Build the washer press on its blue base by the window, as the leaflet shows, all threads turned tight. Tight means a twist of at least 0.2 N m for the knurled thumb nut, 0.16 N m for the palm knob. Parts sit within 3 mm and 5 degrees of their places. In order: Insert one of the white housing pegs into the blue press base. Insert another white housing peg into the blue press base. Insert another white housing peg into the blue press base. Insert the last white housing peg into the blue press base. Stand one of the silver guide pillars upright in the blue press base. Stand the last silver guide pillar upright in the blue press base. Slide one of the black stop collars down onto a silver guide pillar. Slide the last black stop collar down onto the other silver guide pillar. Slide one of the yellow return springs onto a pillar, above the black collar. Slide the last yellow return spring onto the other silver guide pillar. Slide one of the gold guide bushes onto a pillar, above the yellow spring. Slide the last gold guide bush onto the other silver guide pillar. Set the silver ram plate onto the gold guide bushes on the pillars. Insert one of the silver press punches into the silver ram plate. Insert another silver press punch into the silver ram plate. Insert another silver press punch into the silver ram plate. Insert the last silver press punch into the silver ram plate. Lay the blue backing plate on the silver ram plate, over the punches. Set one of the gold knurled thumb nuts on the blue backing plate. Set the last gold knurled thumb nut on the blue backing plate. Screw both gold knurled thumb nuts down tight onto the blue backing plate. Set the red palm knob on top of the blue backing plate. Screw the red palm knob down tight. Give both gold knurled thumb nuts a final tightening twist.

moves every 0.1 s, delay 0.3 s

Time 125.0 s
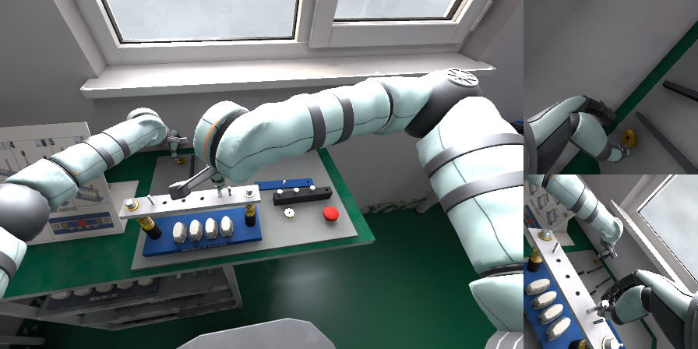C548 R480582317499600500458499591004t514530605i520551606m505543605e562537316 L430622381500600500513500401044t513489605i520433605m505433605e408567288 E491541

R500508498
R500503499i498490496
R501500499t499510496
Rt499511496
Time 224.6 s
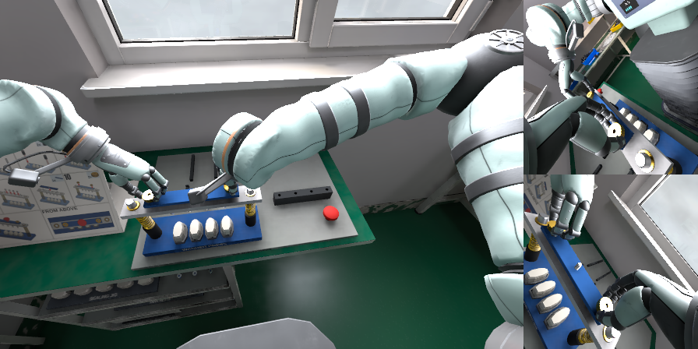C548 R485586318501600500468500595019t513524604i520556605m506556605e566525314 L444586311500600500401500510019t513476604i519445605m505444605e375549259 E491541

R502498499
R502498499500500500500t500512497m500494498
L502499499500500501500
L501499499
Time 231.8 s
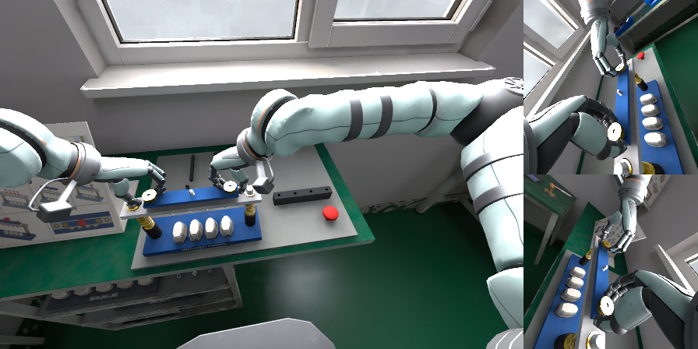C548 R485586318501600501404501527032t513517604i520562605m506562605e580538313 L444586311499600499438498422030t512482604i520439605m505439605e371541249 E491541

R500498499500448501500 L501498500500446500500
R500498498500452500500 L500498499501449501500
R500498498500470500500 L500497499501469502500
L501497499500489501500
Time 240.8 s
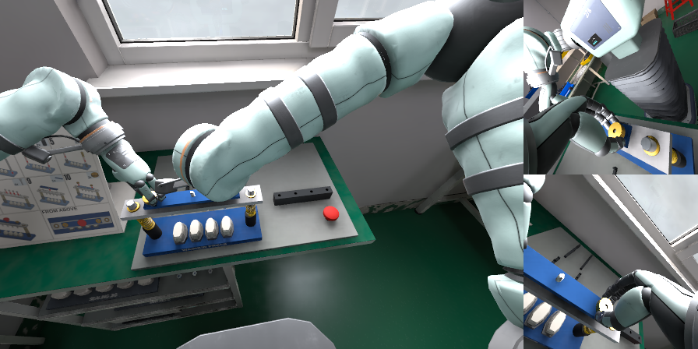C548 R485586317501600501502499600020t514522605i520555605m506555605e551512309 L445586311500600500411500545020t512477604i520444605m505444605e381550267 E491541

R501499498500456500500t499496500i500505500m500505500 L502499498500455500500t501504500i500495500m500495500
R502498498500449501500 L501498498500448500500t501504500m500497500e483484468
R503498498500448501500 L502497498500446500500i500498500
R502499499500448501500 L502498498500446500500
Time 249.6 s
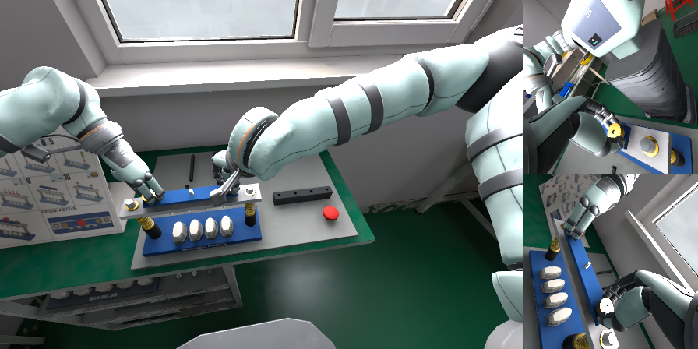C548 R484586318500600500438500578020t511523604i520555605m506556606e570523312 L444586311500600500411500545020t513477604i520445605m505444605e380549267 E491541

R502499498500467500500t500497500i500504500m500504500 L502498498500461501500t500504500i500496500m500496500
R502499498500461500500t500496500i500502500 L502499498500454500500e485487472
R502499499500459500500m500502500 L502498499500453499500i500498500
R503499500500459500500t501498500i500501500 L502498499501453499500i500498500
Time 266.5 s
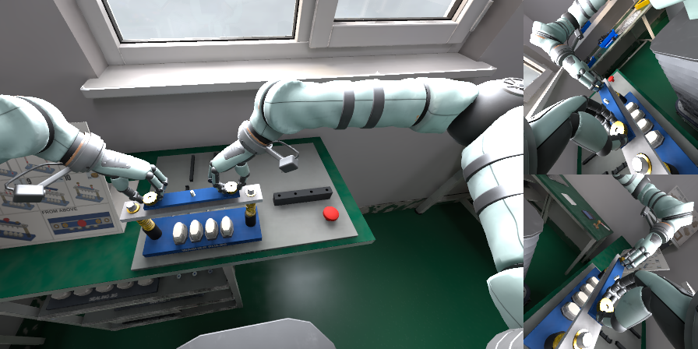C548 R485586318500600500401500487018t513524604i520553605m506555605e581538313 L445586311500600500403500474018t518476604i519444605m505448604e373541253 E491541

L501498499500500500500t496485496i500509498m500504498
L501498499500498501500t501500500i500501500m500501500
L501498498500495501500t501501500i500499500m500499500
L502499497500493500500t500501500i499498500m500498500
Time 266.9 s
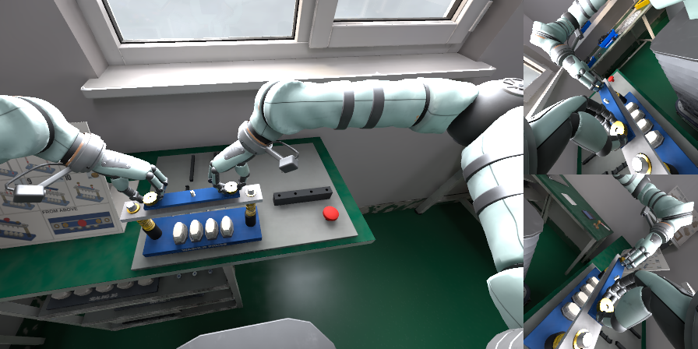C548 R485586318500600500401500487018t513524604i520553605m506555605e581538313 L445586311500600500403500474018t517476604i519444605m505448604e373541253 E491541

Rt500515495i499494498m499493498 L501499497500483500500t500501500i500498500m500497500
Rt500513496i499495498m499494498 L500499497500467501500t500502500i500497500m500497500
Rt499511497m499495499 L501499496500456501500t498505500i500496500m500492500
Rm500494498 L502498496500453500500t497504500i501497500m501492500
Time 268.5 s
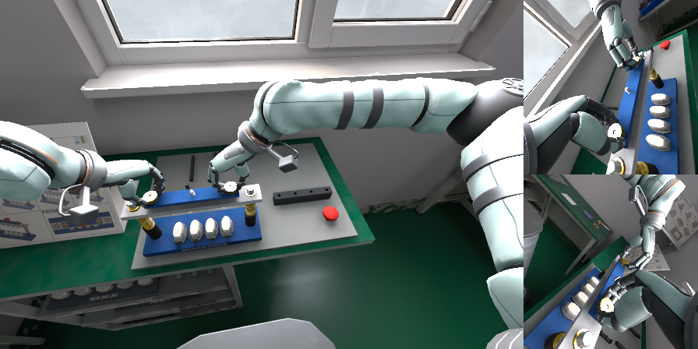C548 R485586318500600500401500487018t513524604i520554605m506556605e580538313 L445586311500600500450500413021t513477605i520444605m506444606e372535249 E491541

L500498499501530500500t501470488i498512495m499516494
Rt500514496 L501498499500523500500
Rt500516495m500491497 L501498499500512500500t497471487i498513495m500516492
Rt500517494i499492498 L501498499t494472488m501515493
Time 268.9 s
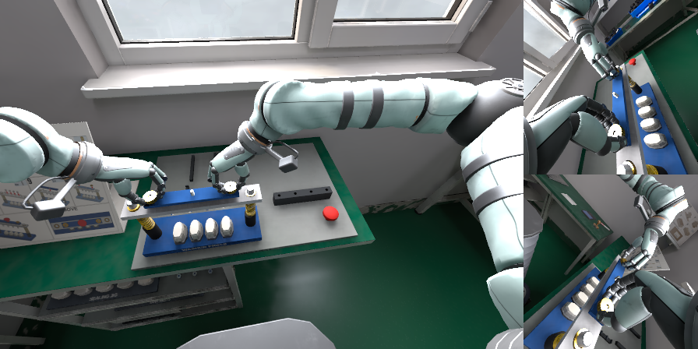C548 R485586318500600500401500487018t513524604i520554605m505556605e580538313 L445586311500600500418500443019t516477605i520446605m505445605e372537249 E491541

Rt500513496i499495498m500494497 Lm501516493
Ri499494498 Lt492473487
Rt500515495i499493498m500492497 L501498499500510501500t492474488i498510497
Rt500519493i498491497m500489496 L500499499500529501500t494478490i499506499
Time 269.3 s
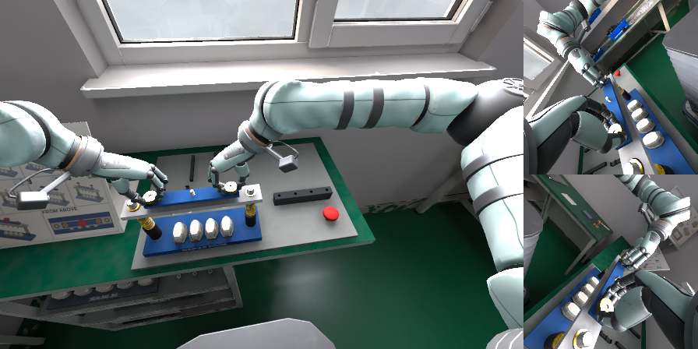C548 R485586318500600500401500487018t513524604i520554605m505555606e581538313 L445586311501600500408500461015t520474604i520447604m504446605e372540251 E491541

Rt501520493i498490497 L500499500500531500500t494481491i500504499m499516492
Rt501521493i498489497m499488496 L501498500500517500500t494484493i501500500m499513494
Rt501521492 L501498500t501489496i500502500m499510497
Rt500521492 Lt500491497i499502500m499508498
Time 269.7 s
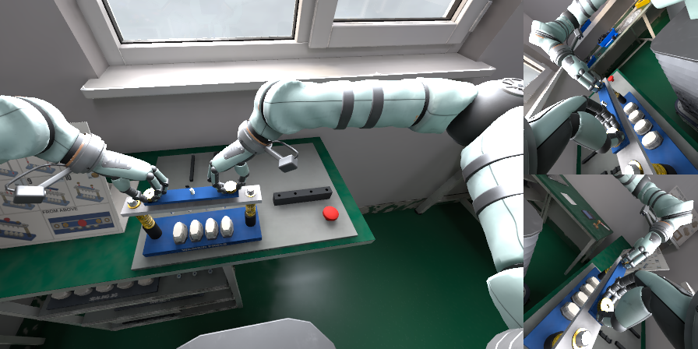C548 R485586318500600500401500487018t513524604i520554605m506556605e580538313 L445586311500600500402500481008t516470603i519454603m506445606e373542255 E491541

Rt500520493i499490497m500489496 Lt500495499i499502500
Rt500518494 Lt499499501m499506498
R501500499500499499500t500509497i499495498m500494498 L499499500500498500500t499501501i500502500m499504498
R501500499500497499500t500500499i499500500m500499500 L499499500500497500500t498510502i501496500m500498499
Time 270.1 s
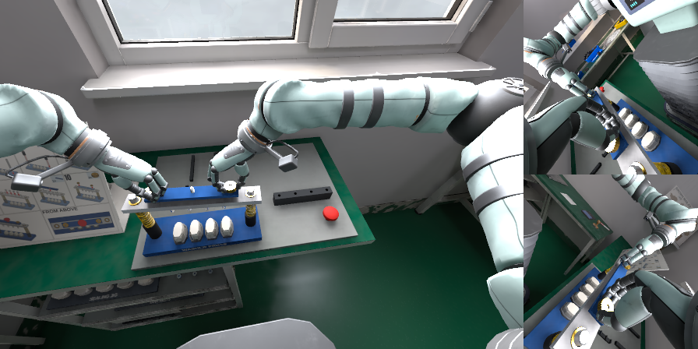C548 R485586318499600500401499487017t513525604i520554605m505556606e580538313 L445586311500600500400500496000t515460600i519453604m506451605e375543258 E491541

R501500498500494500500t500499500i500501500m500501500 L499499500501495501500t498520503i501489501m500490500
R502499498500492500500t500499500i500501500m500501500 L500499500501492501500t498522503i501487501m500488500
R502499499500481500500t500498500i500502500m500502500 L500499500500492500500t497521503m500490501
R502499499500462500500t500498500i500503500m500502500 L500499499500493500500t498515501
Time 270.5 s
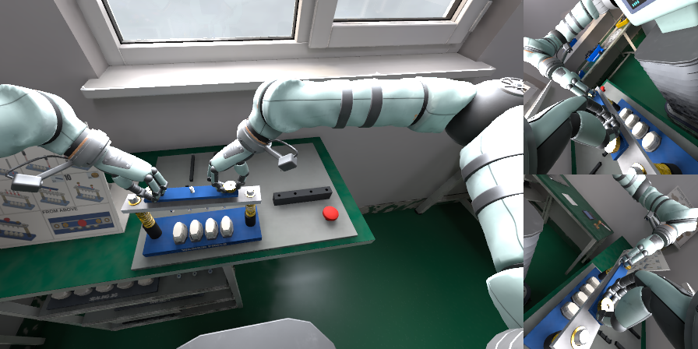C548 R485586318500600500401500486019t513524604i519555605m505557606e580538313 L445586311500600499400500494000t515461601i519451604m505450605e374543257 E491541

R501499499500450500500t499494500i500506500m500505499 L500499500500495500500t499506500m500499500
R500499499500447500500t499496501m501503499 Lt500499500
R500498499500459500500i500503500
R500498499500480500500i501500500 L501498498t500497500
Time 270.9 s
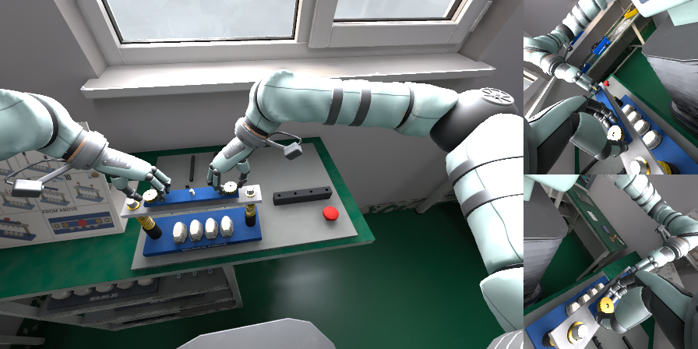C548 R486586318500600500411500454025t513522604i520558606m505559606e576543315 L445586311500600500402500483034t513485605i520439605m505438605e373542255 E491541

Rt500499500i500499500m500499500
hold
hold
hold
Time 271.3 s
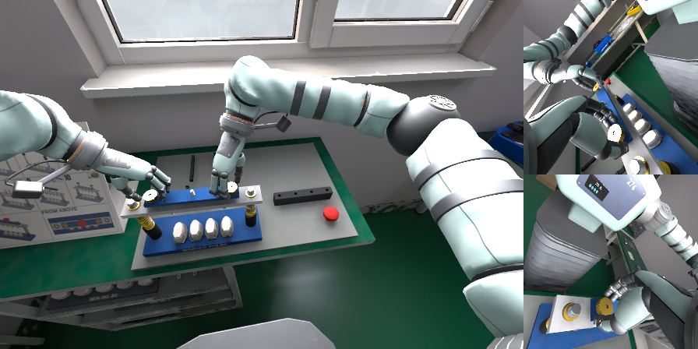C548 R486586318500600499451499413032t513518604i520562606m505562605e564546317 L445586311500600500402500481033t513484605i520438605m505439605e374542255 E491541

R501499499
L500499499
L500499499
hold
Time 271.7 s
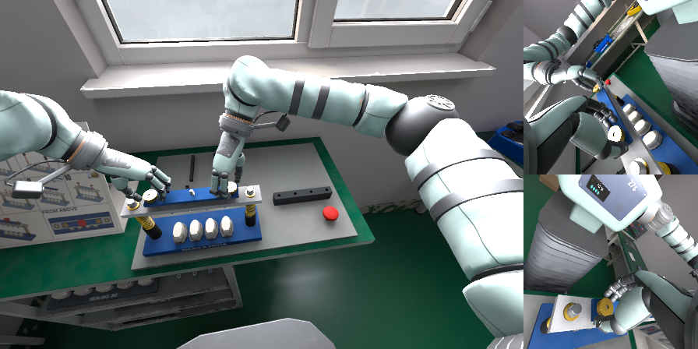C548 R485586318500600499451499413032t512517604i520561605m505561605e563546317 L445586311500600500402500481033t513484605i520438605m505439605e373542255 E491541

hold
R500499498t500503500i500497500m500497500 L500499501t500497500i500503500m500502500
R500499498501503500500t500508500i500491500m500491500 L499499502t500495500i500506500m500505500
R500499499501517500500t500503500i500498500m500498500 Lt500495500
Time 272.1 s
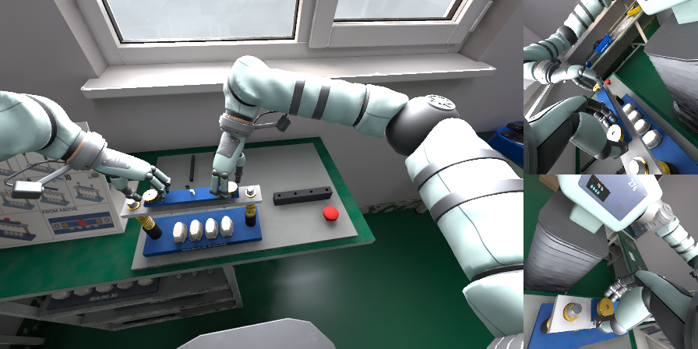C548 R486586318500600500451500413032t512517604i520561605m505561605e563546317 L445586311500600500402500481033t513484605i520438605m505439605e373542255 E491541

R501498499500533500500t501512497i500495498m500495498e526496497 Lt500495500i500506500m500505500
R502498499500540500500t502522493i499491497m500492496 Lt500495500i499501500m500500501
R502498499500540501500t503528488i498487495m499487494 Lt500498499i499502499m500501499
R501498499500541501500t504525490i498488496 Lt501487496i499507498m500506497
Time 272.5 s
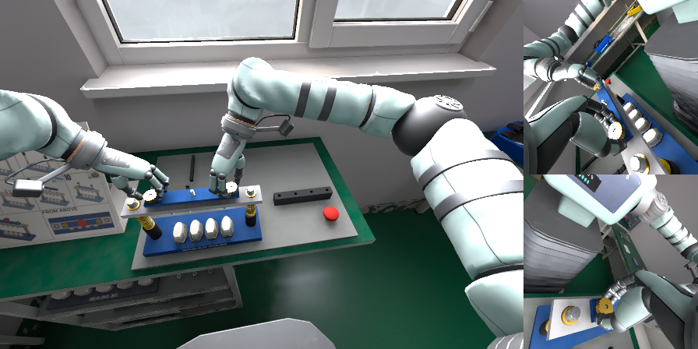C548 R485586318501600500436501423023t513521604i520556605m505557605e566546317 L444586312500600500402500481024t513479605i521443606m505442605e374542255 E491541

R500498499500538501500t508526489i498488496m499483493 Lt503477491i498512496m499512495
R500497499500523501500 Lt503472488i498514495m499514494
R500498499500508500500t514526490
R501498500500502500500t515526489 Li498514495m500515494
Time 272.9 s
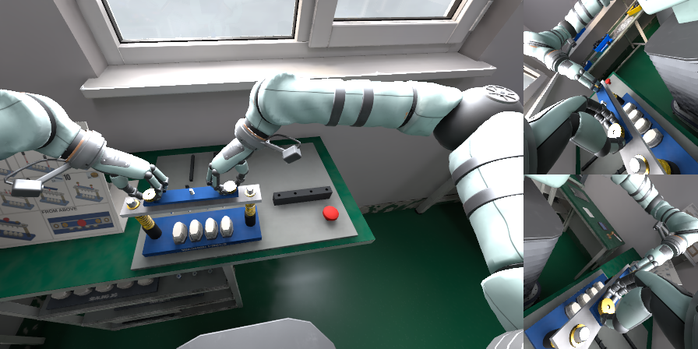C548 R485586318500600500403500475017t505526603i520553604m505557605e578541314 L444586312500600500402500481019t513476604i520446605m505444605e373542255 E491541

Rt516527489 Lt503474489m500514494
R501498499 Lt503476490i498513496m500514495
Lt503478491i499512496m500513495
Rt516527488i497488496 L501498499t502479493i499511497m500512496
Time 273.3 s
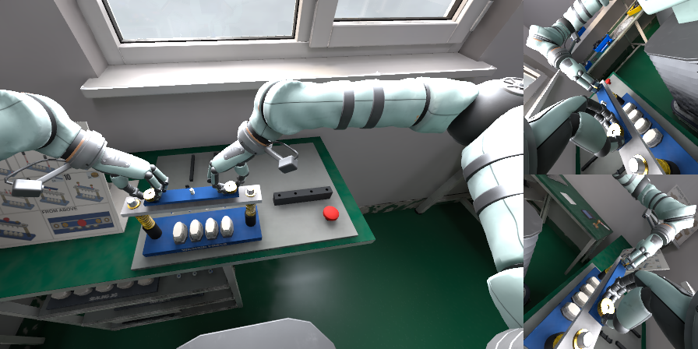C548 R485586318500600500401500488017t505525603i520553604m507556605e581537313 L444586312500600500402500481017t513475604i520447605m505444605e374542255 E491541

Lt502482494i499509497m499511496
Rt517528488 L501497498t501483494i498508497m499510496
Lt501485495i498507498m499508497
L501498499t501486496i499506498
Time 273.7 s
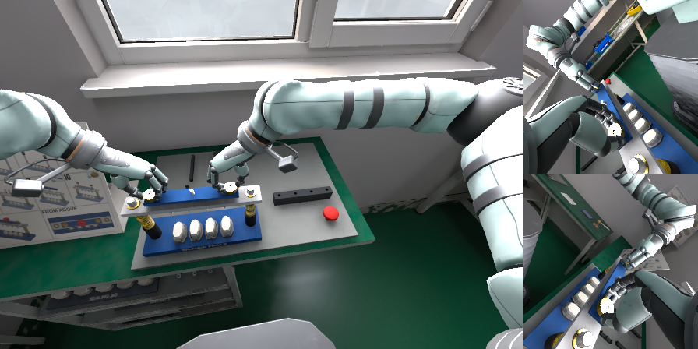C548 R485586317500600500401500488017t506525603i520553605m506556605e580538313 L444586312500600500402500481018t513475604i521447605m506444605e374542255 E491541

hold
R501498499500511500500t516528487i498486495 Lt501485495i499507498
R501499499500530500500
R501498499501532500500 Lt501483495i498507498m500509497
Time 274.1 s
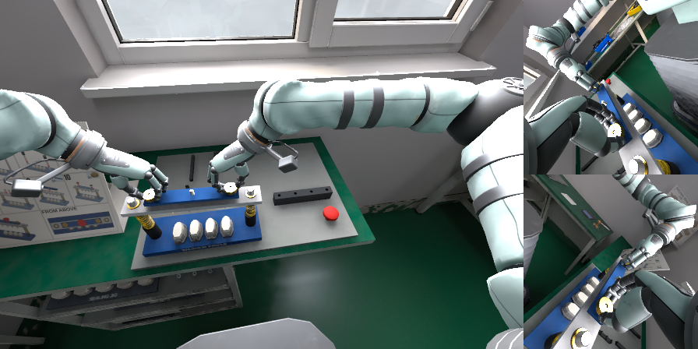C548 R485586317500600500401500487017t509525603i520554605m506555605e580538313 L444586312500600500402500481018t513476604i520447605m505444605e374542255 E491541

R501498498500517500500 Lt502482494i498508497m500510496
R501498499500505500500 Lt502481494
hold
hold
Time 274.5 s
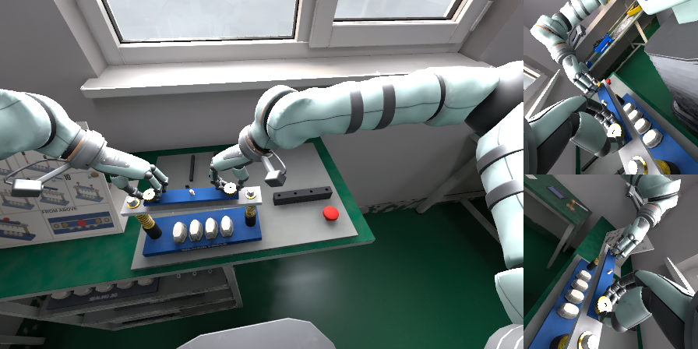C548 R485586318500600500402500521017t511524604i521554605m506554604e581531312 L444586312500600500402500481018t512476604i520447605m505444605e373542255 E491541

Rt515528487i497485494m498487494
hold
R501499499500509500500
R501499499500522500500i496483494m500491496
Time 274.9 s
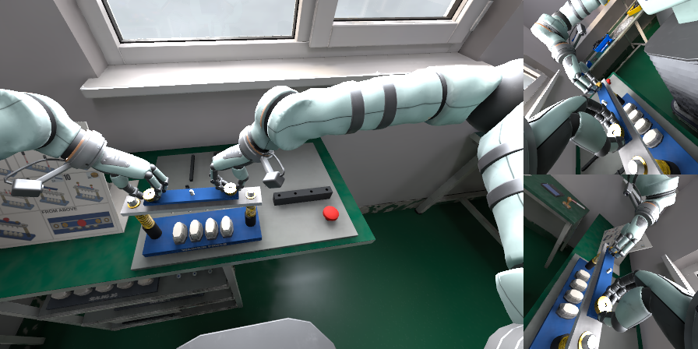C548 R485586317500600500402500522017t511525604i521554605m506554604e581531312 L444586312500600500402500481018t512476604i520447605m505444605e373542255 E491541

R500499499500522500500i495481493m500496498 L501498499500499500500
R499498498500512501500m500501501
Rt510525489i498484494m500499500
Li499506499m499508497
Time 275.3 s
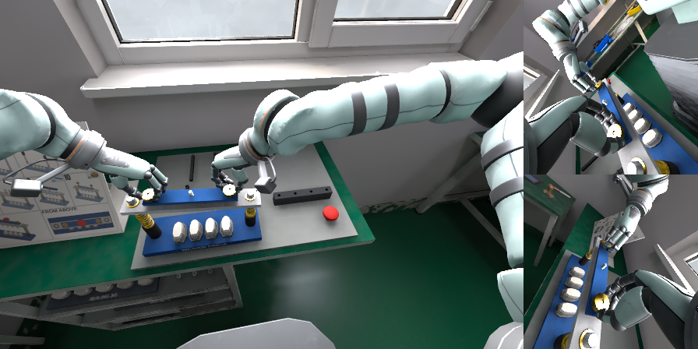C548 R486586318500600500408500540011t515526603i520556605m505544600e580528311 L444586312500600500402500481018t512477604i520448604m506445604e373542255 E491541

hold
R499498497500499499500t506513496i499492498m500501500 Lt503481494i499505499
R498499497500497499500t500499500i499500500 Lt503482494m500507497
R499499497500495500500i499501500m500502501 Lt503484495i500504499m500506498
R500499498500493500500t501499500i499502500m500503501 Lt503485495
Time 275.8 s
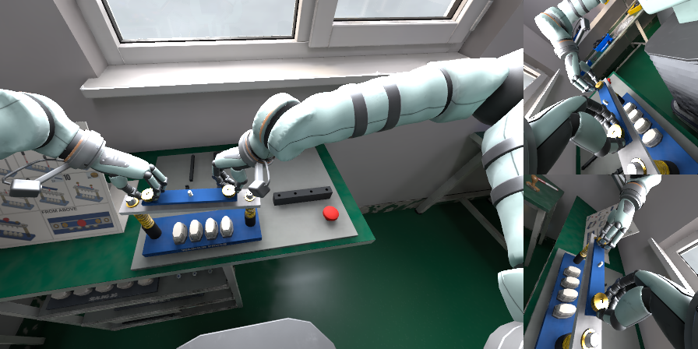C548 R486586318499600500411499546010t515527603i520555605m505543601e580527311 L444586312500600500402500480018t512477604i520448605m505445604e373542254 E491541

R500499498500483500500t502499500i500502500m500504501
R500499498500467500500t502498500i500503500m500504501 Lt502486496i499504499
R501499499500457500500t501494500i500506500m500512502 Lt502485495
R501499499500454501500t500494500i501506500m501515503 Lt502484495i499505498
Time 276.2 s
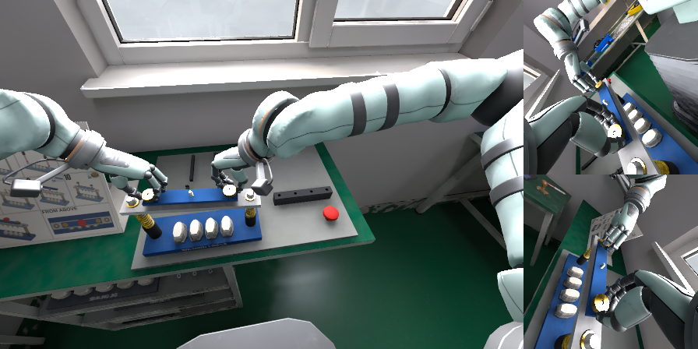C548 R486586318500600500408500539015t513523604i519557605m504545601e580528311 L444586312500600500402500480018t512477604i520448605m505445605e373542255 E491541

R500499499500453501500t499496500m501516503
R500498499500453500500i501500500m501507502 Lt502484495m500508497
R501498498500453500500i501498500m500501501 Lt502483495i499506498
R501499498500453500500t499500500m500498500 Lt502481494i498507498m500509496
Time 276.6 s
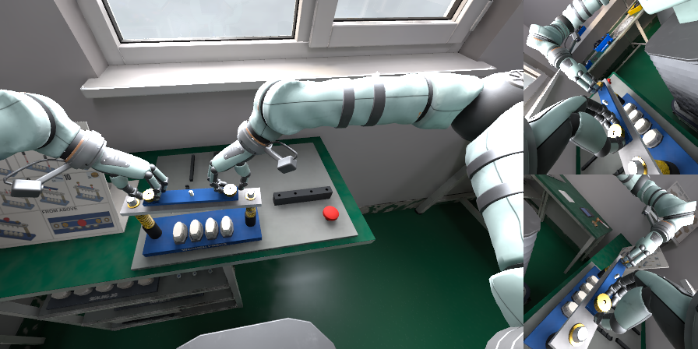C548 R485586318500600500402500481028t514519604i519563605m505557603e579537313 L444586312500600500402500480018t513476604i520447605m505444605e373542255 E491541

R501499498500464500500i500498500m500498500 Lt502480493i498508497m499510496
R501498498500484500500
Rm500499500 Lt502481494i499508498
R502499499501500500500
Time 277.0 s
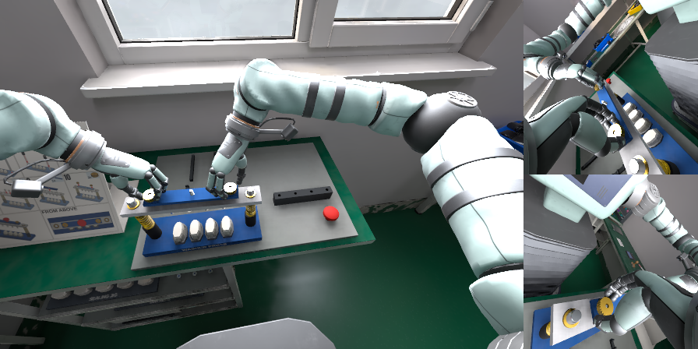C548 R485586318500600500439500421033t513517604i520563605m505563605e567545316 L444586312500600500402500480018t513476604i520447605m505445605e374542254 E491541

hold
hold
Rt500504501i500494500m500494500 Lt501484495i499506498m500508497
R501498498t500510501i500489500m500489500 Lt501485495
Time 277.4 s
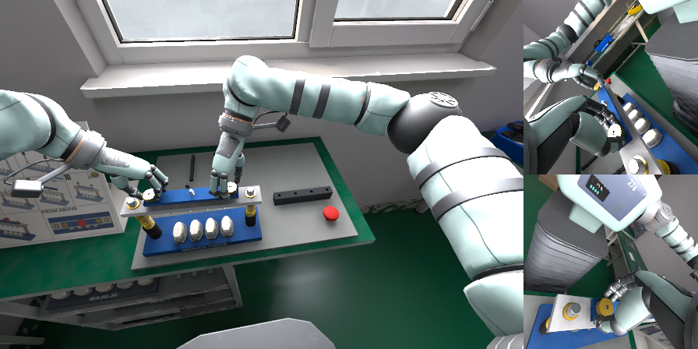C548 R485586317500600500451500413032t513517604i520561605m505562605e563545317 L444586312500600500402500480018t513476604i520447605m504445605e374542255 E491541

Rt500503500i500498500m500498500 Lt501486496i499505498
Rt501512496i499495498m500495497 Lt501487496m500507497
Rt502523491i498491496m499490495
Rt503528488i498486495m499486494 Lt501485495m500508497
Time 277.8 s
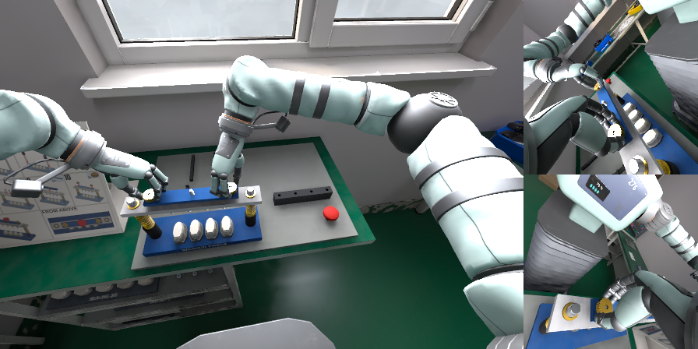C548 R485586317500600500451500413021t513521605i520555606m505556606e563545317 L444586312500600500402500480018t513476604i521447605m504445605e374542255 E491541

R501498499500506500500t503526489 Lt502483495i499506498
R501498499500518500500t503527489i498486496m500485494e512496499 Lt502482494i498507498m500509497
R501498499500526500500 Lt502481494
R501498499500529500500
